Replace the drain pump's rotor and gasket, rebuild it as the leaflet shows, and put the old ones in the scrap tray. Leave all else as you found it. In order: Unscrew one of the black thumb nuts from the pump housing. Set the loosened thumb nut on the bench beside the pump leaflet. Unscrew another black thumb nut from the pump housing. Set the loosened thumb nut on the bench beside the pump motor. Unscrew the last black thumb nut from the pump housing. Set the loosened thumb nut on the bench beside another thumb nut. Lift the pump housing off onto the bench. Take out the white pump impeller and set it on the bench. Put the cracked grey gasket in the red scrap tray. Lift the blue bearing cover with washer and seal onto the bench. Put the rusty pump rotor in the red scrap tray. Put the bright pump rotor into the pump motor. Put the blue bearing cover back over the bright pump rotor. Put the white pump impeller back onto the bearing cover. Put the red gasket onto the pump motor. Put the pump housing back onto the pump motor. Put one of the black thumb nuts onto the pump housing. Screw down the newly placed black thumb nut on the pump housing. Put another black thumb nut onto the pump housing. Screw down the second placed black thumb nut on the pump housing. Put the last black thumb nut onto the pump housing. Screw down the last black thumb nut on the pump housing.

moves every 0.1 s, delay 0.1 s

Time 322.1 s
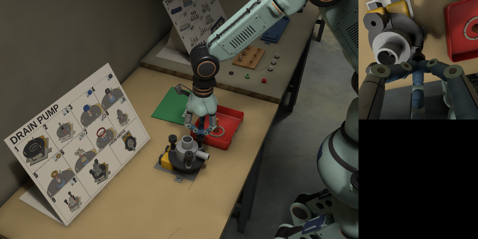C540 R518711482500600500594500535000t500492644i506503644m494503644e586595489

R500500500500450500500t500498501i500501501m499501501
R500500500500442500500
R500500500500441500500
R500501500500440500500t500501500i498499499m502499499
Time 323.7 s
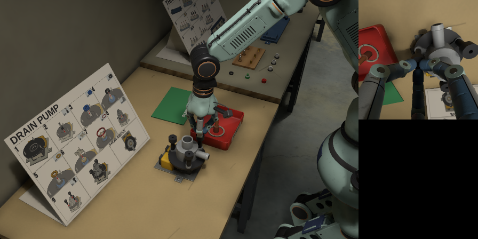C540 R518711482500600500411500454007t500488647i509505646m490505646e586595489

R500500500500441500500
R500501500500441500500
R500501500500440500500
R500500500500439500500
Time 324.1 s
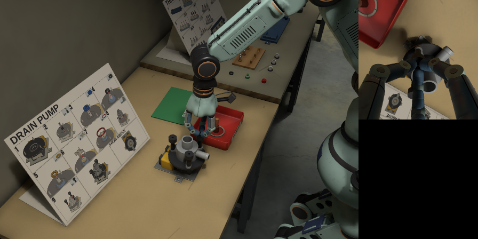C540 R518711482500600500480500402007t500488647i509505646m490505646e586595489

R500500500501440500500
R500500500501441500500
R500500500500441500500
R500500500500440500500
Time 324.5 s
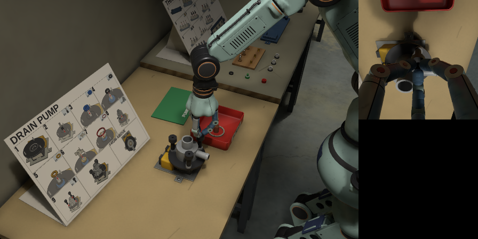C540 R518711482500600500564500423007t500488647i509505646m490505646e586595489

R500501500500444500500
R500507500500465500500
R500512500500491500500
R501511500500523500500
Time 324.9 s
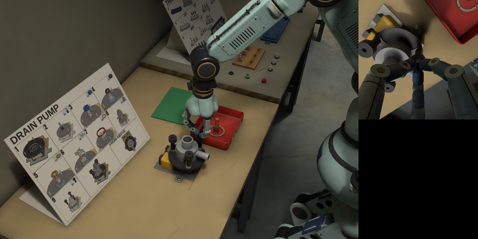C540 R518712482500600500599500487006t500489646i509506646m490505646e586595489

R501511500500548499500i501500501m499500501
R501511500499559499500i501500501
R501511500499560499500t500499501
R501511500500561499500i502500501
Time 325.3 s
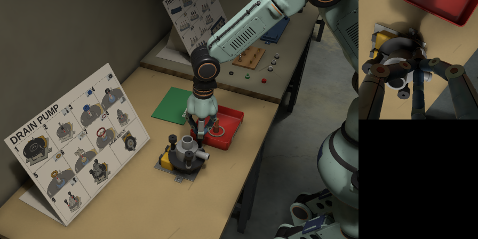C540 R518712482499600500577501437006t500489646i509506646m491506646e586595489

R501511499500561499500i502501502
R501511499499561499500t500499502m498500502
R501511499499562499500
R500511499499561499500m498501502
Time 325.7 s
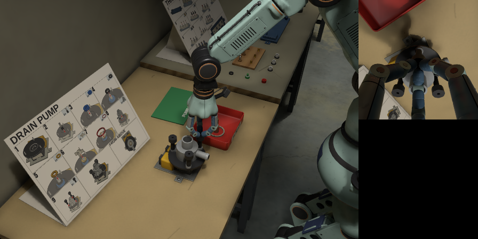C540 R518712482499600500499500400006t500489646i509505646m491506646e586595489

R500512499499561499500t500498502m497501502
R500512499499561499500i503501502
R500512499499561500500
R500512499500561500500
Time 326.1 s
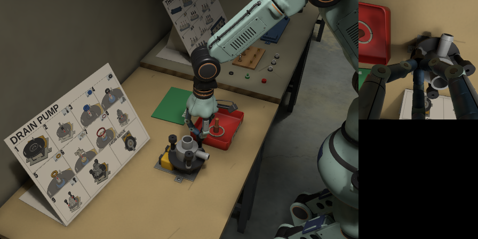C540 R518712483499600501421500438006t500489646i509506646m491506646e586595489

R500512499500562500500t500497502m496501502
R499512499499562500500
R499512499499561500500
R499512500500561500500t500496501i504501502
